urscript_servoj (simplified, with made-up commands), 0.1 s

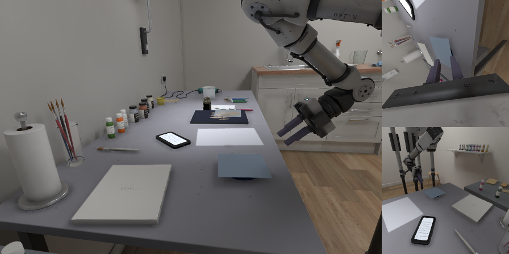R joints 38 107 125 142 114 107 -78, 382 -297 91, 78 -12 -61, -59 18 -79, 24. Torso joints 562. Camera 748 239 343, -15 -93 -33, -98 17 -4
servoj([0.6673, 1.8739, 2.1830, 2.4780, 1.9951, 1.8646, -1.3596])
rq_move(199)
set_torso([0.562])

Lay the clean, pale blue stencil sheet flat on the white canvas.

servoj([0.7146, 1.8554, 2.2619, 2.4414, 1.9735, 1.8847, -1.5075])
set_torso([0.564])
